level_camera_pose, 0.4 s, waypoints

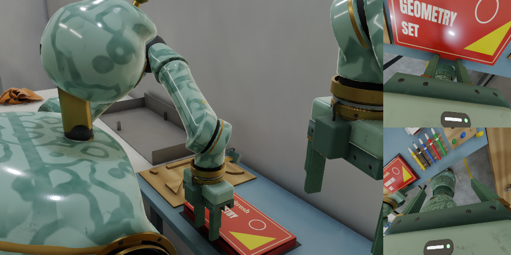R 175 236 336, 0 100 0, 27 0 -96, 110. L 33 462 596, 1 100 1, 55 1 -84, 40. Base. Camera 1369, 0 37 93, 100 0 0
R544559334500600500527500404110 L508616399501600501555501416040 B500500500

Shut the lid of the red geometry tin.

L508617399500600501555501416035
